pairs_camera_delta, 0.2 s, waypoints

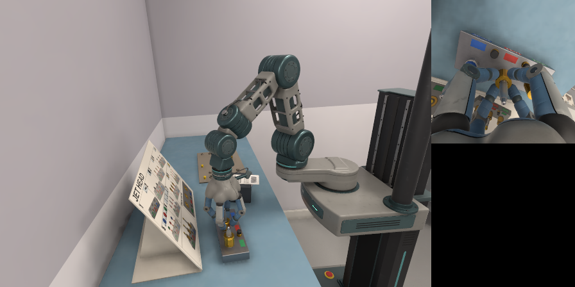R 29 245 761, 6 94 35, -25 35 -90, 28, tips 0 -23 158, 24 0 158, 0 23 158, -22 0 159. Base. Camera 568, -6 -93 -35

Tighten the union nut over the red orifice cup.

position x=+0 y=+0 z=+0 grip=-18 thumb thumb_x=+0 thumb_y=+17 thumb_z=-8 index index_x=-22 index_y=+0 index_z=-12 middle middle_x=+0 middle_y=-25 middle_z=-13 ring ring_x=+23 ring_y=+0 ring_z=-13 | base forward=+0 left=+0 turn_left=+0.0
